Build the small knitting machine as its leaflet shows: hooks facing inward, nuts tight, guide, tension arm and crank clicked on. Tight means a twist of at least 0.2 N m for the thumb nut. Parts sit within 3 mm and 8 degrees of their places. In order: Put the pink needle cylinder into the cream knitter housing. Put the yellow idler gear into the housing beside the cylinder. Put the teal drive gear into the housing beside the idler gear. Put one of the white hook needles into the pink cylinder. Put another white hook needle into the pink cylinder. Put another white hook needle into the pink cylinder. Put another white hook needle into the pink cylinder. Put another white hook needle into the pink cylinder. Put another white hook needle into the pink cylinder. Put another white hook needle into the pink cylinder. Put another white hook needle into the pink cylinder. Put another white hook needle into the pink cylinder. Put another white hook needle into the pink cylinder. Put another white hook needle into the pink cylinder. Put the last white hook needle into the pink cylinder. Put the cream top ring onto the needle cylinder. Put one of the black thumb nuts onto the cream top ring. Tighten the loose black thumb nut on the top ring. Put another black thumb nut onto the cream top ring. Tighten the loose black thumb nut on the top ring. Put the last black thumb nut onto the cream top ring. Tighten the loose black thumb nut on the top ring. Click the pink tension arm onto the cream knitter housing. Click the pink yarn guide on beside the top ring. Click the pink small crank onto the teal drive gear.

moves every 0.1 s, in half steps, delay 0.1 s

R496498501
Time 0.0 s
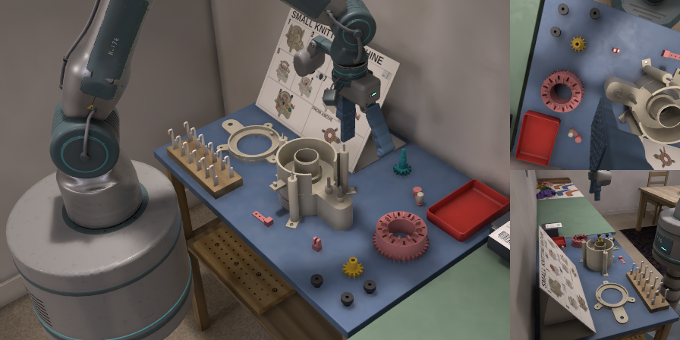C539 R533718531500600500439500579090e454600519

B500505500
B500516500
B501526500
B501527500
B501516500
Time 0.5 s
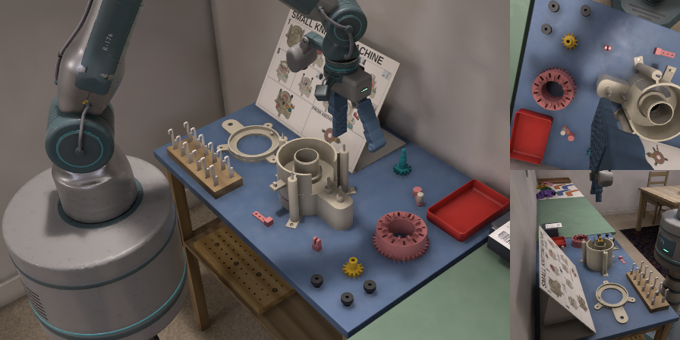C539 R528718537500600500439500579090e451600523

hold
hold
hold
hold
hold
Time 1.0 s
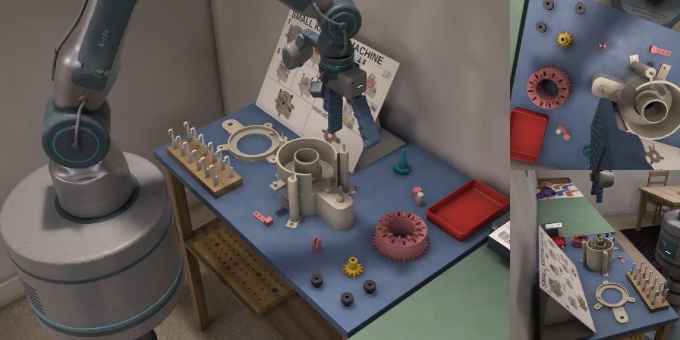C539 R527718539500600500439500579090e449600526

hold
hold
R514508500500518500460
R535518501500538500460
R559532501500562500460
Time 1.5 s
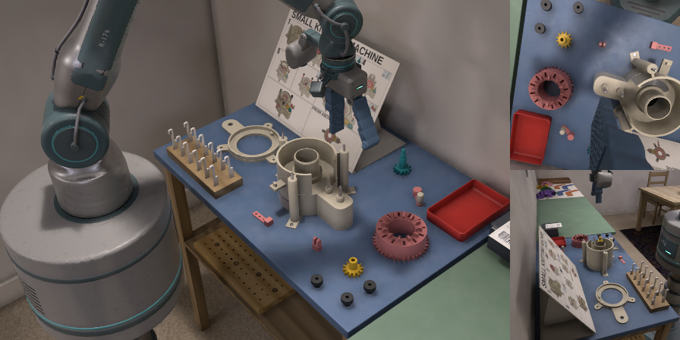C539 R529719539500600500446500584078e450601527

R577540501500582500479
R589548501500594498500
R595550502500600498500
R597552502500604498500
R597552502499604496500
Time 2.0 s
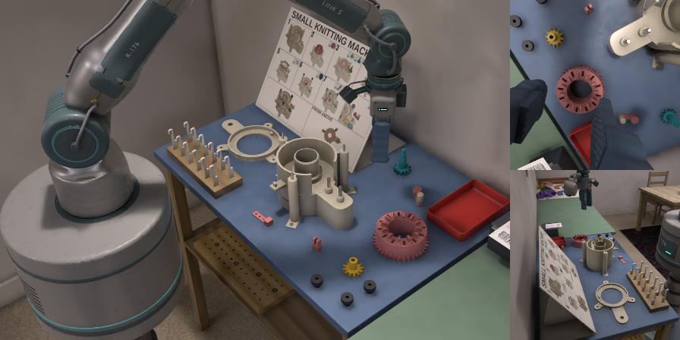C539 R552732539499600500523500597045e470614528

R593550500499598496500
R585544501499588496500
R565538500499568496500
R543530502499546496500
R518516501499524496500
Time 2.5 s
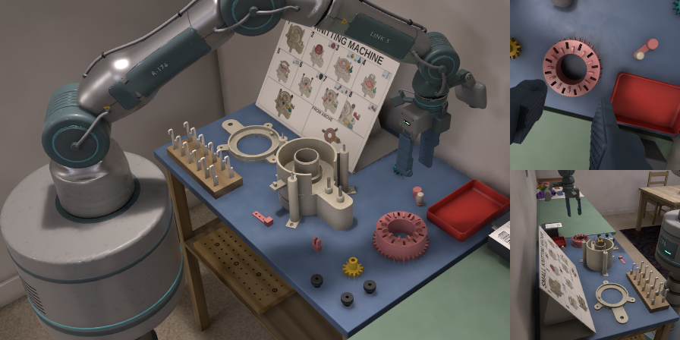C539 R574744538499600500585501553045e488636529

hold
R498496500
hold
hold
R498504500e504516501
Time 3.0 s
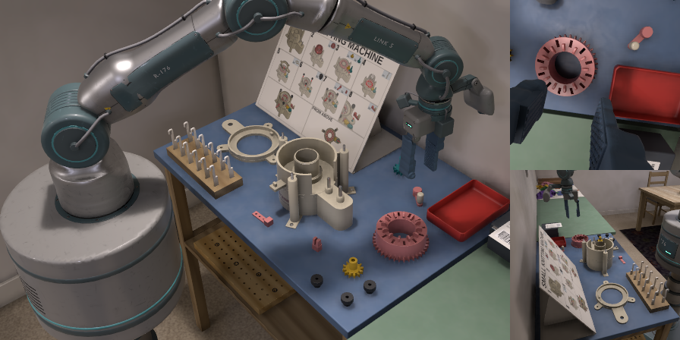C539 R575746539500600500588500547045e490639529

R496518501e504530501
R496534501e504544501
R496544501e506552501
R498552500e508558501
R496550501e508556501
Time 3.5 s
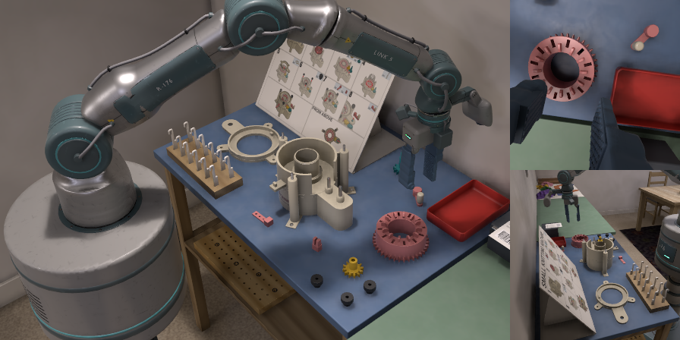C539 R575755539501600500588500547045e490646529

R496542501e506552501
R496536501e504550501
R496538501e504552501
R498542500e504554501
R498544500e506554501
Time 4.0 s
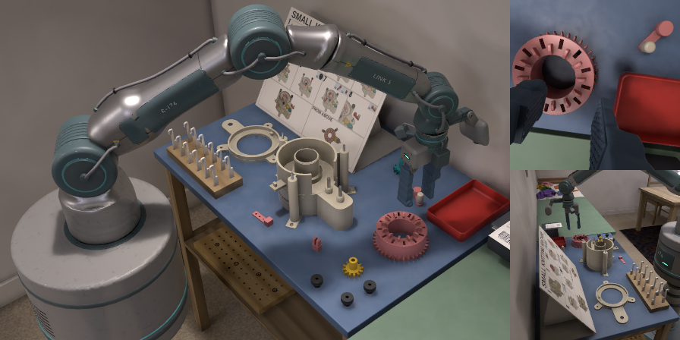C539 R575767539501600500588500547045e490658529

R498542500e506552501
R496534501e502546500
R496522499e500540500
hold
R498496500
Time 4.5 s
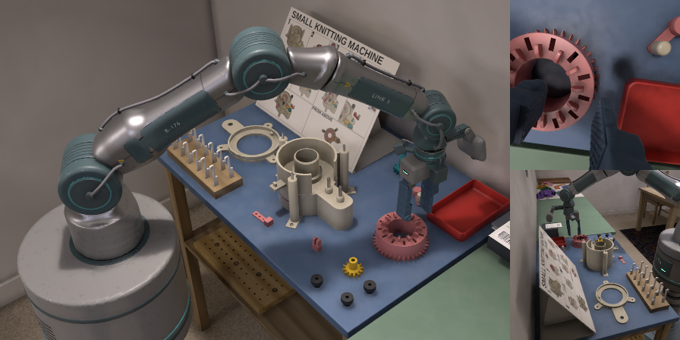C539 R575777539500600500588500547045e490669529

hold
hold
hold
R496514501
R496530501
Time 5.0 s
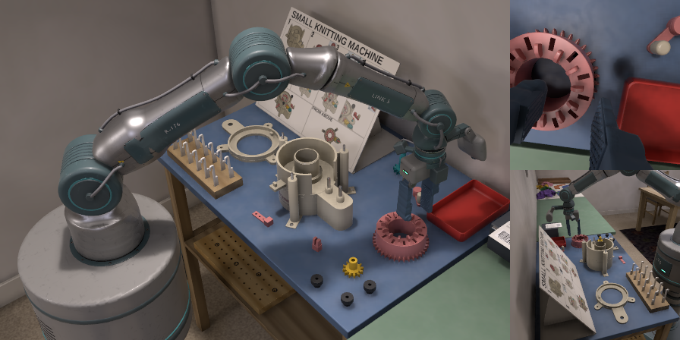C539 R575776539501600500588500547045e489669529

R496538501502500502500
R498534500
R496528499
R491524497
hold
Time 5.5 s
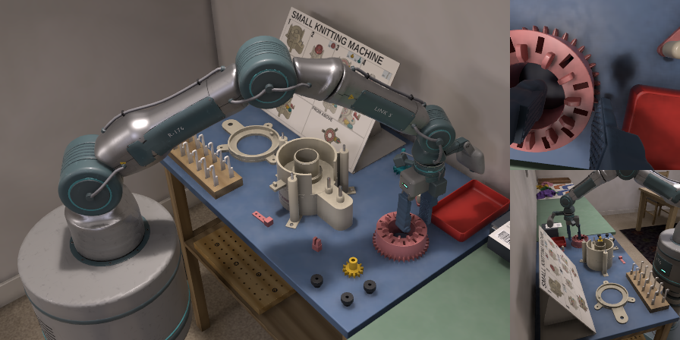C539 R575786539500600501588500547045e492674529

R496502499
hold
R498498500500500500460
R498498500500500500460
R498498500500500498460
R498496500500500498460
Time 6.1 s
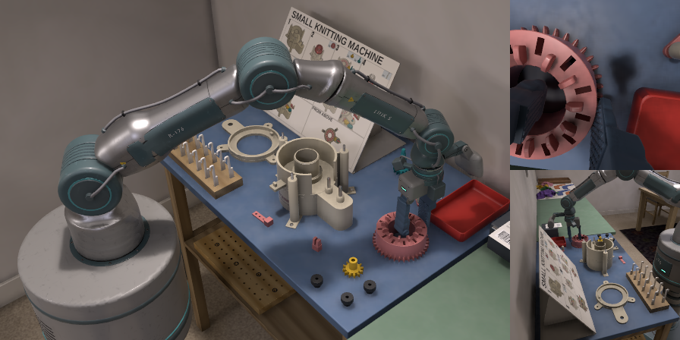C539 R575787538500600501588500547042e492674529

R496496501500500500472
hold
hold
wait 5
R496492501
R494492501
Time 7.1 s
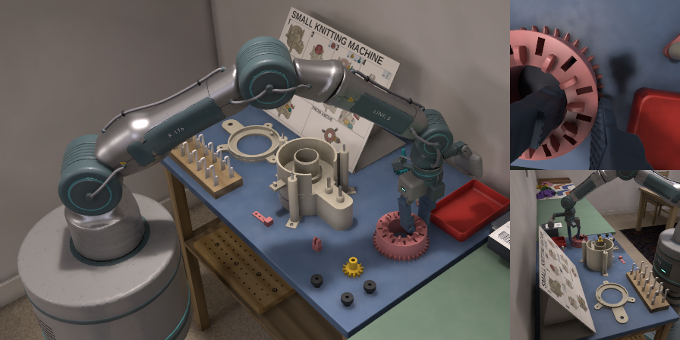C539 R575787538500600501588499547027e492674529

hold
hold
hold
R494472501498502500500
R488444504498508500500
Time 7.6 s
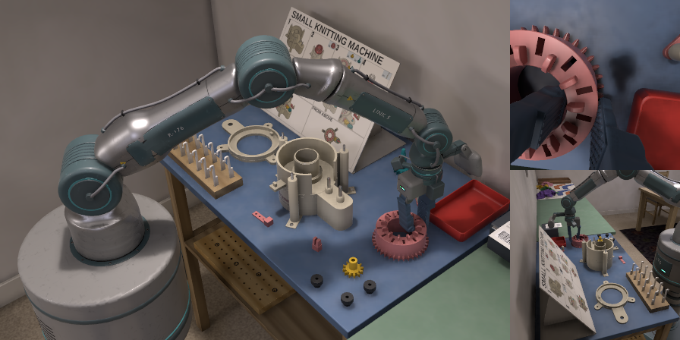C539 R574787538500600501588499547027e492673529

R473418512500518500500
R458406518500530500500
R449396522500536500500
R443396525500540502500
R433408528500548502500
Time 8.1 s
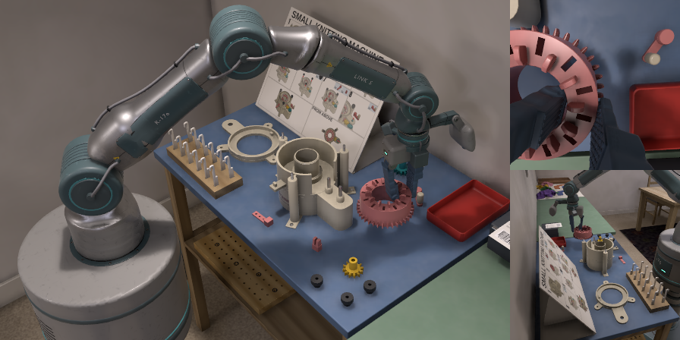C539 R567767542501600501596499529027e482658530

R424420534500556502500
R411434540500564502500
R403450543501570504500
R398466546501574504500
R396478546500576502500
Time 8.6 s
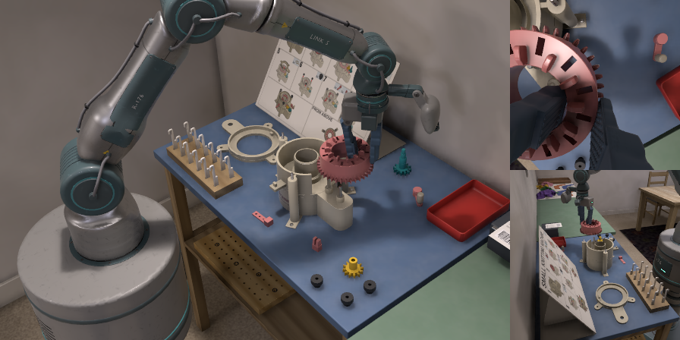C539 R544747553501600501595499469027e462640533

R397494544500574502500
R407510540500566502500
R430524531501550504500
R455530521501532504500
R477520509500516502500
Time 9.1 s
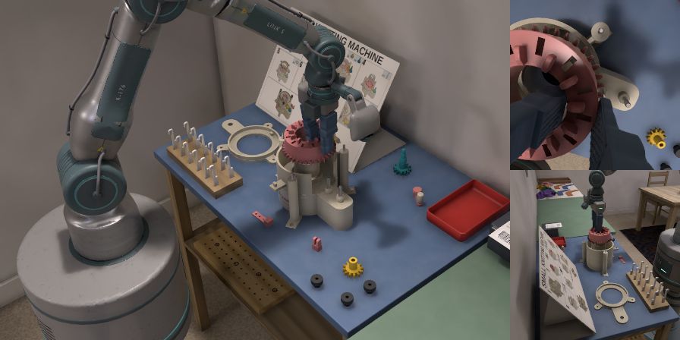C539 R522749563501600501563500422027e447631535

hold
R496496501
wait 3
R498498500
hold
hold
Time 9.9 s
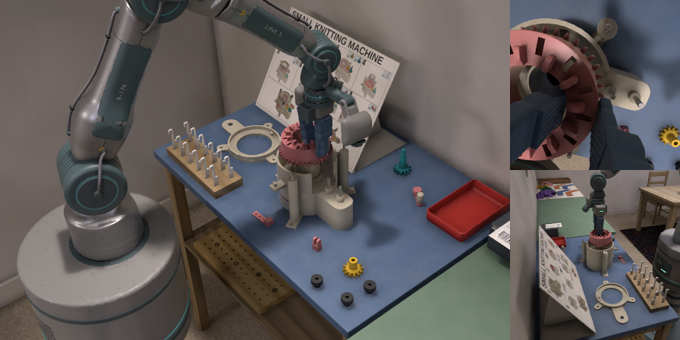C539 R520751564501600501559500419027e447631536

hold
R500508498502502500500
R500520498
R500530498
R498532500
R498534500
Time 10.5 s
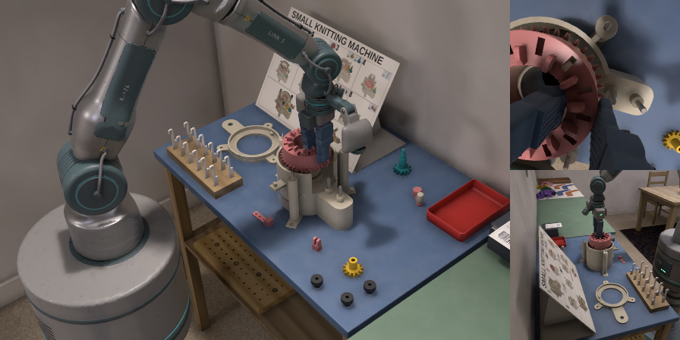C539 R521756564501600501559501419027e449632537

R498532500
R498518498
R498504498
hold
R498496500
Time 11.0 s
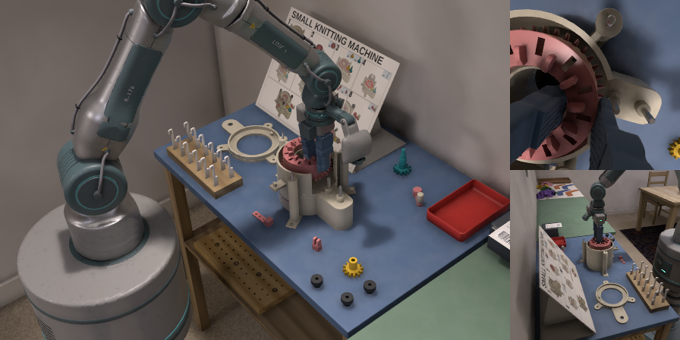C539 R521762564501600501558500419027e453634538

hold
hold
R496498503500500500517
hold
hold
hold
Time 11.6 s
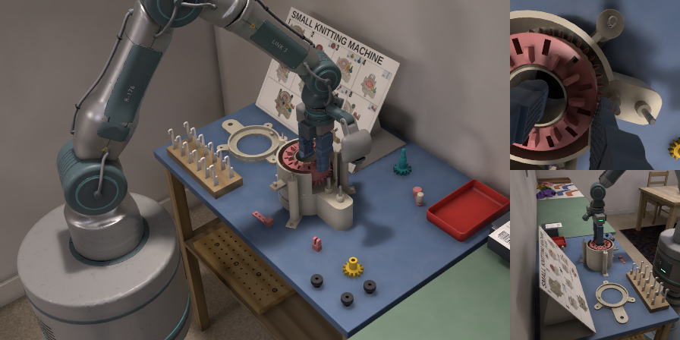C539 R521763564501600501559500419044e453634538

hold
R496504501
R496512501
R496516501
R498516500
R498510500
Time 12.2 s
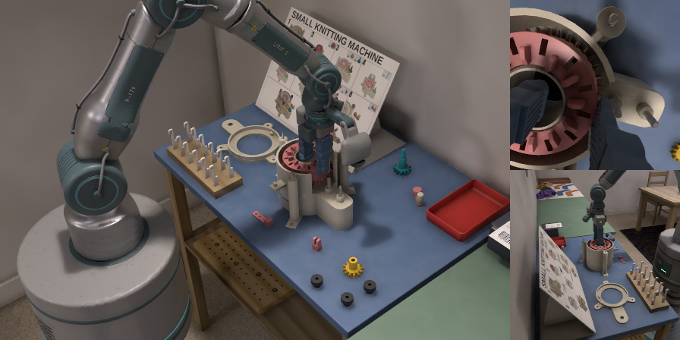C539 R521765564501600501558500419044e454635539

hold
hold
hold
R499474496
R500448490500498500500
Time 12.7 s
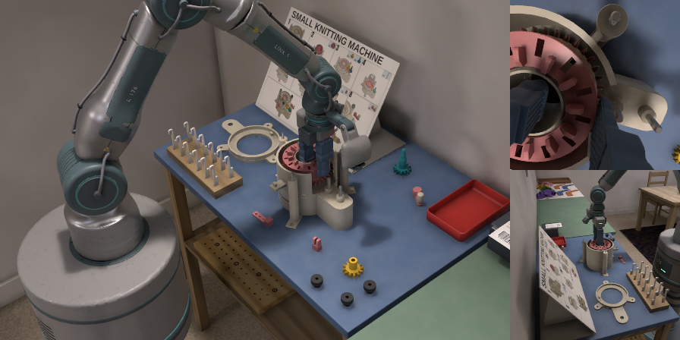C539 R521766564501600501559500419044e455636539

R506434475500486500500
R514440455500470500488
R523470426500448500500
R530506401500432500500
R532536392498428500500
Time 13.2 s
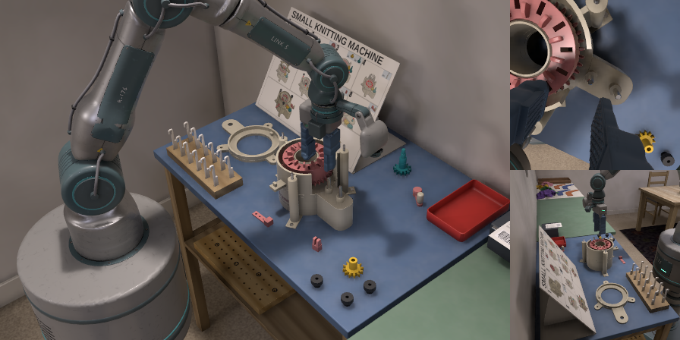C539 R524754552501600502579500439038e450632533

R533552394498428498500
R529558399498430498500
R528558401498430498500
R528558403498432498500
R527558409500438498500
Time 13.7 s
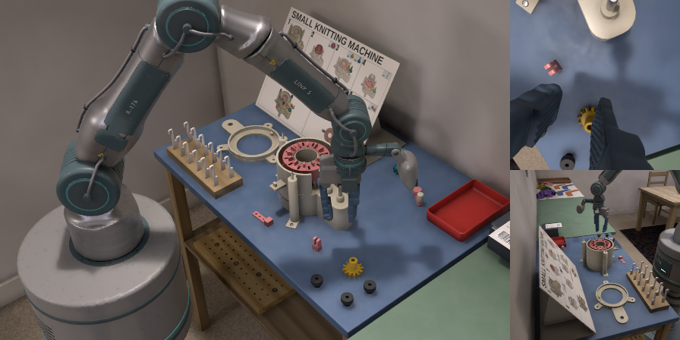C539 R532767527500600501600500493032e462638522

R518556435500454498500
R510550462498472498500
R502530486498488498500
hold
hold
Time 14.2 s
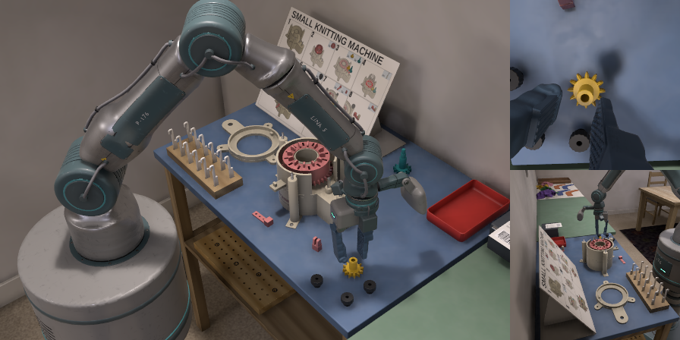C539 R537781511500600501596500529032e472646515

hold
R498512502
R498524502500502498500
R498532500
R498530500
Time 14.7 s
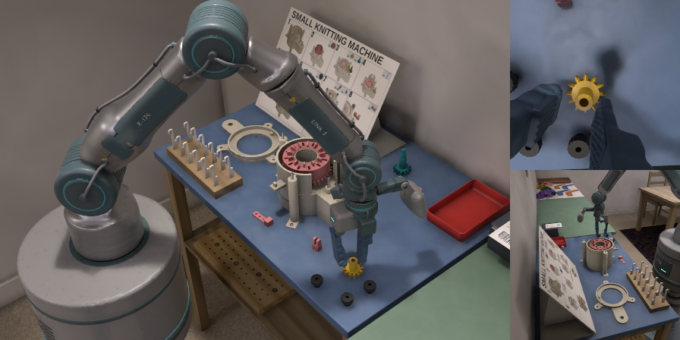C539 R537784512501600500596499529032e473647515

R496528499
R494522499
R492512499
hold
hold
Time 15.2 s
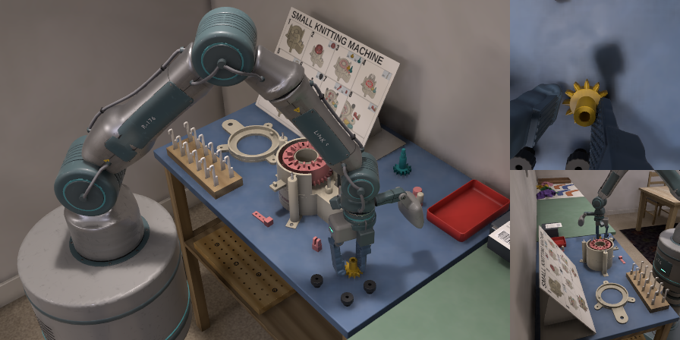C539 R536791511501600500596499528032e476651515

R498498500500500500468
R498498500
hold
hold
hold
hold
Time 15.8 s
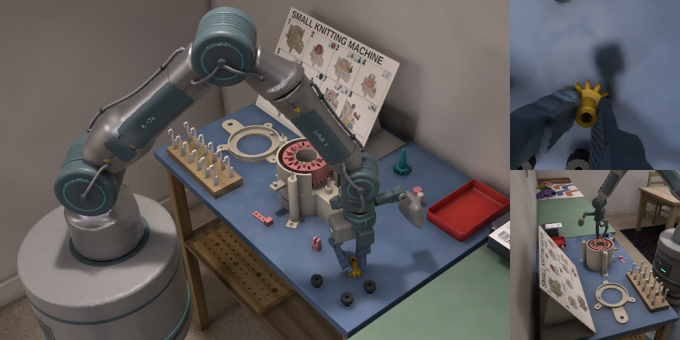C539 R536791511501600500596499528016e476651515

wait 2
R496470511500498498500
R494442525500494498500
R486420555500488500500
R482418582500484502500
R478416596500480502500
